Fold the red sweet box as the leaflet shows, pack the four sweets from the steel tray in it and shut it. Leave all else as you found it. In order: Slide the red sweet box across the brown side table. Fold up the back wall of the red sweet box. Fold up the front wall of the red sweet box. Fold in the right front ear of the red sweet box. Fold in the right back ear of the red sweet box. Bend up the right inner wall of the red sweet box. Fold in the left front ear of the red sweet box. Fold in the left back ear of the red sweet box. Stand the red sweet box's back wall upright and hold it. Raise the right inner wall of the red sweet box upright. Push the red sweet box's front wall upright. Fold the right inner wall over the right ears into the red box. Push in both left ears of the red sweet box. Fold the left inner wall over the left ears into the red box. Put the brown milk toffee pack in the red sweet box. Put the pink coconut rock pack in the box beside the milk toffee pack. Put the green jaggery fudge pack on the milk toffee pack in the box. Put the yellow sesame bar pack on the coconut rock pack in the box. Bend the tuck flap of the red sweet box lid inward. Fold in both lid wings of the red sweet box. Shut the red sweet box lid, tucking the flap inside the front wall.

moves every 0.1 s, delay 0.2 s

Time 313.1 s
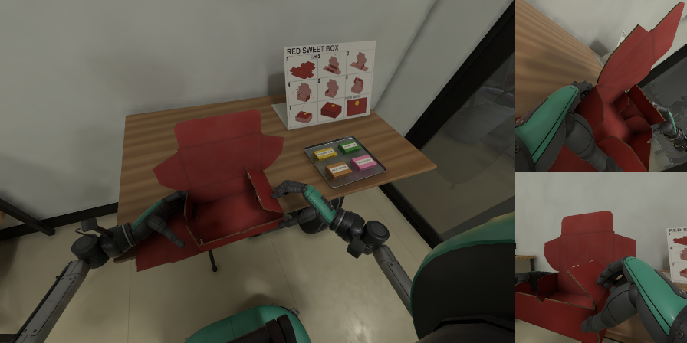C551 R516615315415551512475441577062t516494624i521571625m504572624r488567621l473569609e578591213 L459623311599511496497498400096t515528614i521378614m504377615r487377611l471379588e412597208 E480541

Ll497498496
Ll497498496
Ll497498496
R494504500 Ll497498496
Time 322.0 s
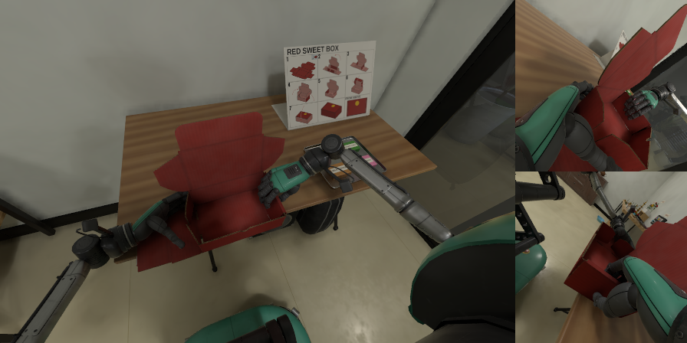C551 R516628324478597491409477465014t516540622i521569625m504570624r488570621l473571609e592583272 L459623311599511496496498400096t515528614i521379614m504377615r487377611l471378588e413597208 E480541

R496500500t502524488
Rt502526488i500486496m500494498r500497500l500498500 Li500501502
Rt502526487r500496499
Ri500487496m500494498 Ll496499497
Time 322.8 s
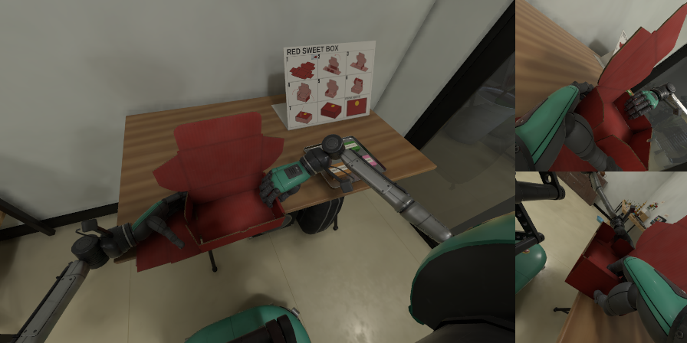C551 R516629324478597492409477465005t516544621i521563624m504564623r488565620l473568609e592583272 L459623311599511496496498400096t515528614i521378615m504377615r487377611l471379588e412597208 E480541

R497508501t498503499i500499500m500501501 Ll496498497
R498509501t498501500m500501500r500499500 Ll497499497
R498509501499500501500i500499500m500502501 Ll497499497
R499508501t499504499i500498499m500501500 Ll496499497
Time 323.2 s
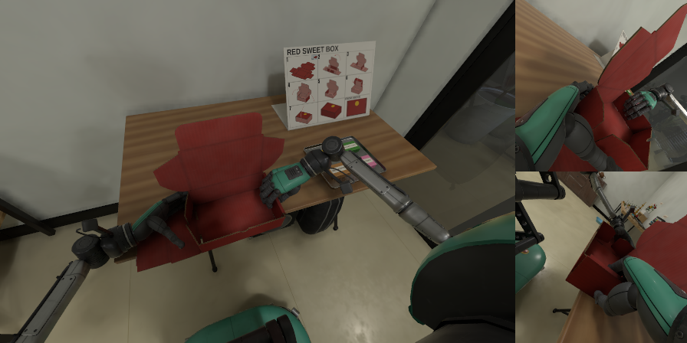C551 R516630325477597491410475465007t515543621i521564624m504566624r488565621l473569609e591584272 L459623311599511496496498400096t515528614i521378614m504377615r487377611l471378588e413597208 E480541

R500507501t500504499r500499500 Ll496498497
Ri500499500 Ll496498497
Ll496498497
Rt500503499r500499500l500499500 Ll496498497
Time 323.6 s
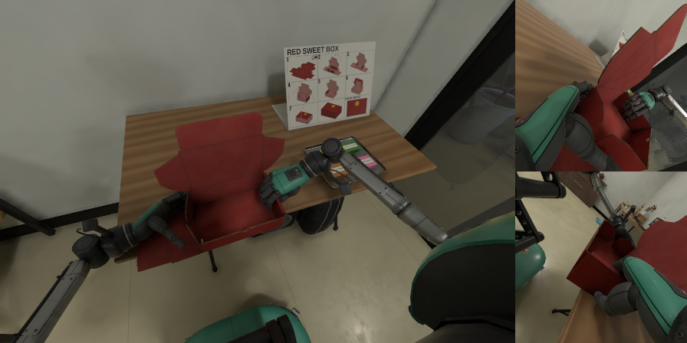C551 R516631325476597492410475464008t515543622i521564624m504567624r488565621l473570609e591584272 L459623311599511496496498400096t515528614i521378614m504377615r487377611l471379588e413597208 E480541

Rt500502500 Ll496498497
R499504500i500499500 L502507498t500496502i500501500m500504503r500504503l498503503
R499501500499500500500t500501500i500499500r500500499l500499500 L500499500t500492505i499500500m500510507r500509507l500509509
R499497500500500499500t500500499i500501500m500501500r500501500l500501500 L495492501t500489507m500512508r500512508l501512511
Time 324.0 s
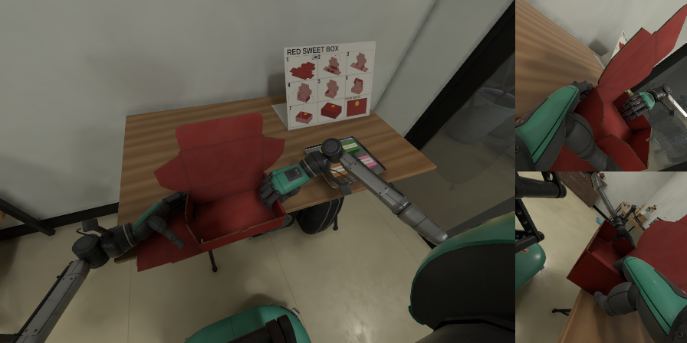C551 R516631325476597492410475464008t515542622i521564624m504567624r488564621l473570609e591584272 L459623311599511496496498400096t515528614i521378614m504378616r487378612l471379588e413597208 E480541

R498496499501500497500t500499499i500502500m500502500r500502500l500502500 L481490500i500499499m500500499r500513507l500512510
R497495498502501495500t500499499i500503500m500503500r500503500l500503500 L471492497498498498500r500499499l500511508
R496496497502502493500t500498500i500504500m500503500r500503500l500503500 L472497491499493504500l500511506
R496496497502502493500t500489501i500508500m500507500r500507500l500507500 L481500485500489509500t500495502i500499499l501510506
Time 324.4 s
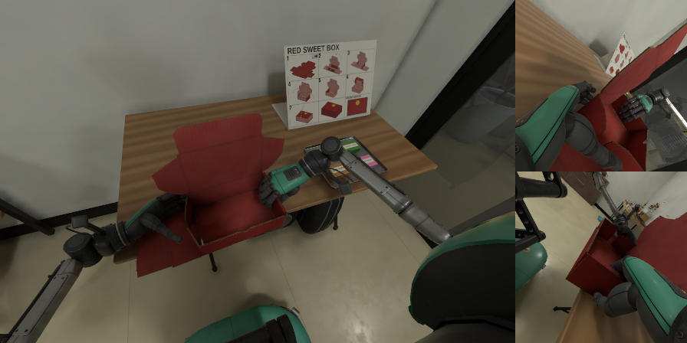C551 R516630324480598493409479464012t515540622i521566625m504568624r487566621l473571609e592583271 L453620310600508496496495400096t515517621i521378613m504382618r488390620l472394601e410596207 E480541

R496497497502501493500t500479502i500513501m500513501r500512500l500511500 L488500483500487511500t500490503i500498499r500497498
R496498498502501493500t500476502i500515501m500515501r500513500l500513500 L492500486500487511500t500489503l500502501e489487465
R495499498502501493500t500482501i500510500m500510501r500510500l500507500 L498500490500490509500l500501501e490489475
R495500498502501495500t500490501i500503500m500503501l500502500 L503500494500493508500t500497501l500501501e493491483
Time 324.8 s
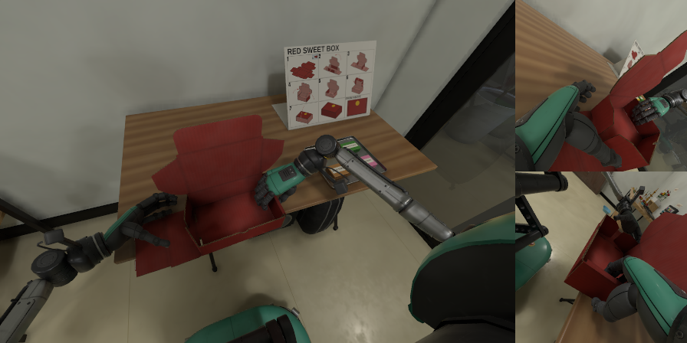C551 R515629323491599497407490465042t515523624i521579625m504581625r487577621l472583609e593582273 L447620305597522513514495401096t515509623i521376612m504380616r487383616l473403606e406592193 E480541

R495501498501500496500t500495500m500498500 L506500496499494506500
R496500499501500496500m500497500l500499500 L506500496499493506500t500510497i500501501l500491495
R495501498501500496500 L506501496499493506500t500498500i500506503m500504501r500502501l499482489
R495501499502500496500 L506501496499493507500t500506499i500503503m500503503r500503502l499496498
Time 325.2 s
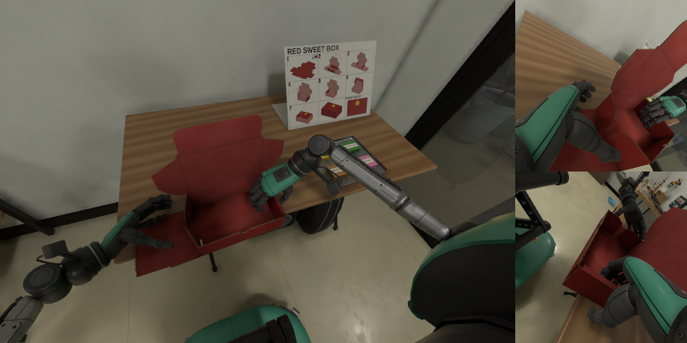C551 R513629323497600499406497466055t515512624i521582625m504583625r487582621l473585609e592582274 L448621303592531522524496403096t515508624i521376612m504380616r487383616l473404606e403588187 E480541

R495502498501500497500 L506501496499494507500t500498502i500507506m500508506r500509505l500504502
R495502499501500497500 L506500496500495506500t500497501i500510507m500510507r500512505l500512507
R495503499501500497500 L504499498501497503500t500491501i500513508m500513506r500512504l500506503
R496505499501500497500 Lt500494500i500514507m500513503r500510502l500503502
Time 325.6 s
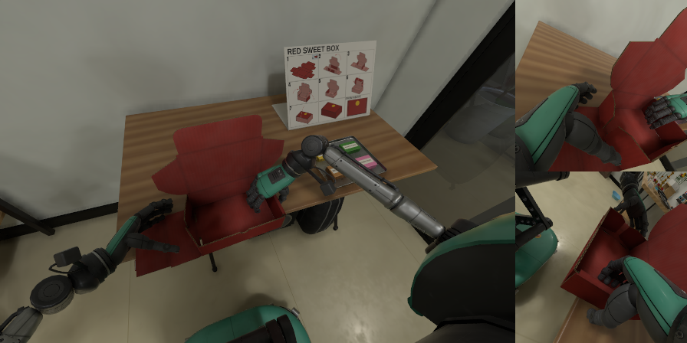C551 R511630322502600500406502466055t515512624i521582625m504582625r487582621l473584609e590582275 L450621302587540530533498406096t515510624i521383618m504387622r487391620l472400605e398583185 E480541

R497509498501500497500 Lt500497500i500512505m500512502r500506501l500502501
R498511499501500498500 Lt500503500i500512503m500506501r500505500
R499508499 Lt500502500i500508501m500505500r500504500
Ri500502500 L500500500m500504500r500504500
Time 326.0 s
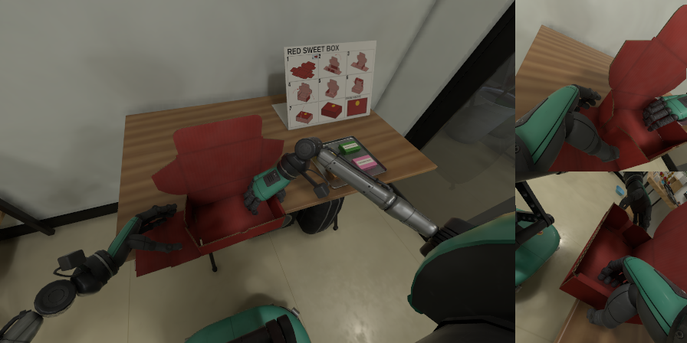C551 R510632322506600502406506466054t515512624i521580625m504581625r487582621l473584609e589583276 L451621302586540531534499406088t515504624i521400626m504401626r487401622l472404606e397583185 E480541

R501507500 Lt500498500i500503500
Ri500504501 Lt500492501i500503500
Rm500502501 Lt501479502i500509501m500504500
Ri500505501 L513502503499499500500t501485502i500506501m500502500r500499500l500499500
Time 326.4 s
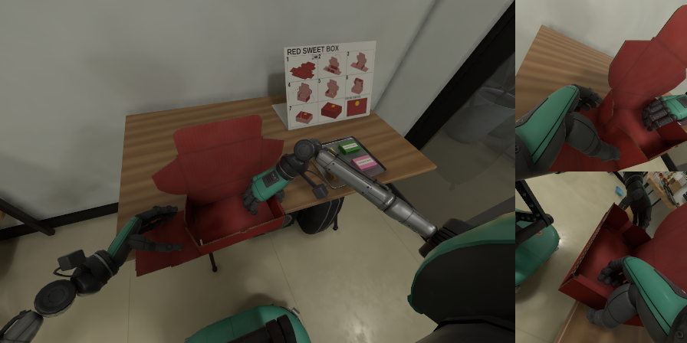C551 R509632322505600502406505466053t515512624i521579625m504581625r487582621l473584609e589583276 L451621302586540531534499406083t515503625i521405626m504405626r488405622l472404607e397583185 E480541

L531504507500498500500t500501501i500497501m500497500r500495500l500497498e514515507
Ri500506501 L540503511t499518498i500488499m500490500r500492500l500494497
Ri500507501m499502501 L538503513500499500500t499520497i500490499m500490500r500493500
L535503514t501517496i500489497
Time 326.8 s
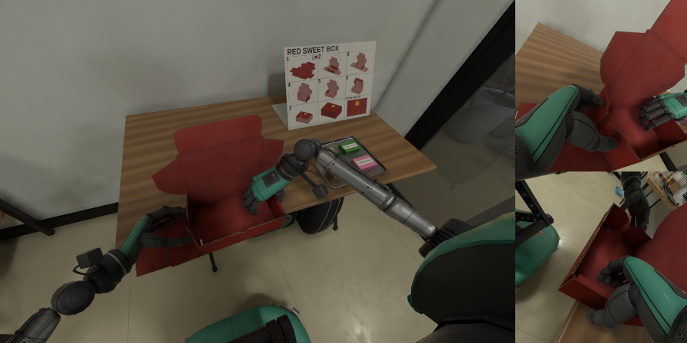C551 R510632322505600502406505466053t515512624i521579625m504581625r487582621l473584609e589583276 L460622304586540532536499407077t514496627i521405627m504403626r487400622l473403606e403588187 E480541

Ri500508500m499503500 L534503513t502513497i501492498
R501507500 L525502510t502510497i501493498
Ri500509500 L513501505i500499500
Rm500502501 Lt502509497i500503501
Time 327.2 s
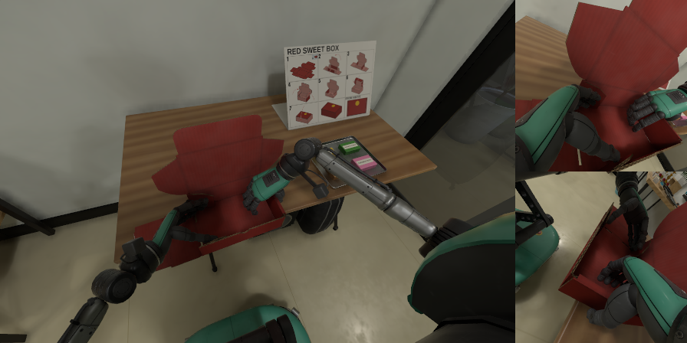C551 R510632322505600502406505465054t515512624i521580625m504582625r487582621l473584609e589583276 L473623309585540533536499407096t514508624i521393624m504398626r487397622l472398604e418597189 E480541

Ri500509501 Lm501497499
L488499494m501496499
Ri499510501m500501501 L468497486t502509497
Ri499510500 L452495481m501496499
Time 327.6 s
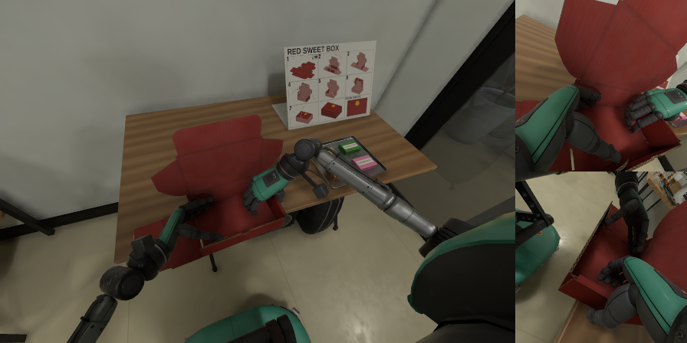C551 R510632322505600502406505465055t515512624i522580626m504583625r487582621l473584609e589583276 L472623309585540533536499407096t516509624i521397625m504399626r487397622l472398604e417597189 E480541

L449494480t500507497m500497499
Rm500499500 L462496485t499501499i500501500m500501500
L481498494t499491503i500504501m499503501
Lt499483505i500506502m499505501
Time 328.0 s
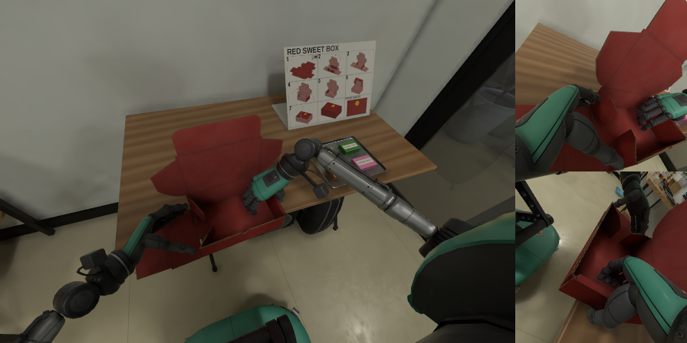C551 R510632322505600502406505465056t515512624i521583626m504583626r487582621l473584609e589583276 L454621301585541533536499407096t517517621i521397625m505395625r487397622l472398604e396581186 E480541

Lt500495502i500499500m500501500
Lt499501500m500499500
Rm500499500
Ri499506500
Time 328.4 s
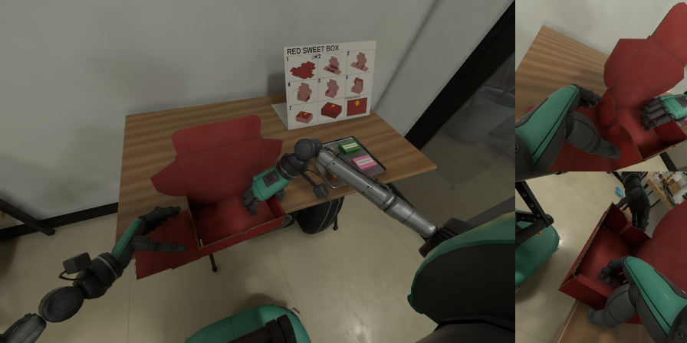C551 R509632322505600502406505465056t515512624i521583626m504583625r487582621l473584609e589583276 L453620301585540533536499407094t516507624i521398626m504398625r487397622l472398604e394580186 E480541

hold
Rm500499500 L499501497500499499500t500495501i500502500m500504500r500503500l500503502e500499496
Ri499505500 L498502486501497497500t500489501i500508500m500509500r500508500l500507504e509500480
L496502475503496495500t500488501i500510500m500512500r500511500l500509504e529507461
Rm500499500 L496502468504495493500m500512500r500511500l500509504
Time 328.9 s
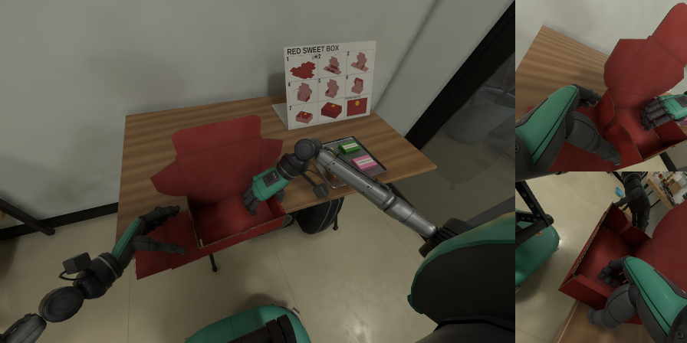C551 R509631322504600502406505465056t515512624i521583625m504582625r487582621l473584609e589583276 L453620300585540533537499407094t515508624i521400626m504399625r487398622l472399604e395580183 E480541

L494503461505493491500i500508499m500512500r500511500l500510502
Ri500505500m500499500 L493504453505492490500i500511500m500512500r500511500l500512501
L492504449506491489500t500512498i500511500m500512500r500511500l500511500
Ri500504500 L492503448506491489500t500512499i500512500m500505500r500510500l500504500
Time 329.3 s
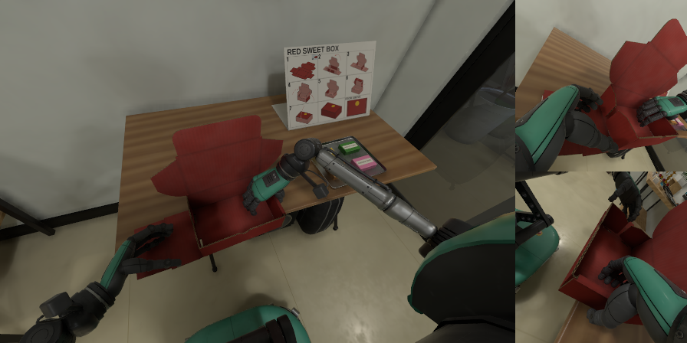C551 R510632322505600502406505465055t515512624i521583625m504582625r487582621l473584609e589583276 L451621286586528542544500410069t515496626i521411625m504414625r488412622l473413610e420583161 E480541

L492503448506491489500i500505500m500505500r500505500l500502500
L493505451506491489500i500505500r500504500e547480480
L497518467505492491500t500491502m500503499e533494495
Rm500499501 L500535486504492494500t500499500m500501500e524511511
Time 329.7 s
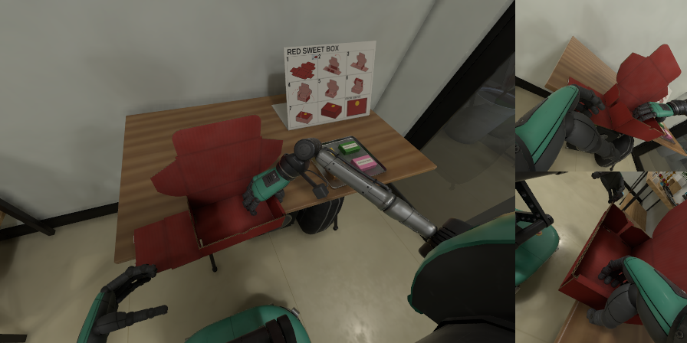C551 R509632322505600502406505465055t515512624i521583625m504582625r487582621l473584609e589583276 L447622265583512555555500417070t515508624i521423626m504423626r488423622l473421609e446576149 E480541

Ri500503501 L504547501503493496500t500495500
L505549507502493497500t500493499
L502534516500495498500t500491499
L497515524t500491500
